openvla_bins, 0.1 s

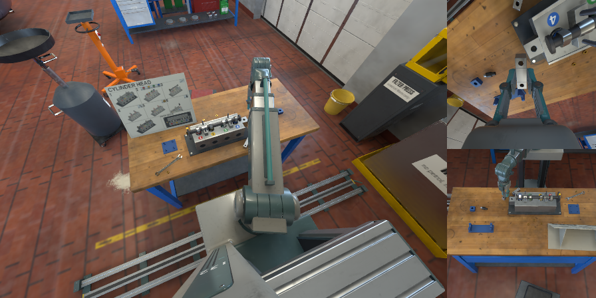R 159 -240 837, 1 50 87, -100 -8 5, 20. Base. Head -20 60. Camera 777, 0 -50 -87

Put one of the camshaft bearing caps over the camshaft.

112 132 120 128 119 113 27 128 128 128 128 128
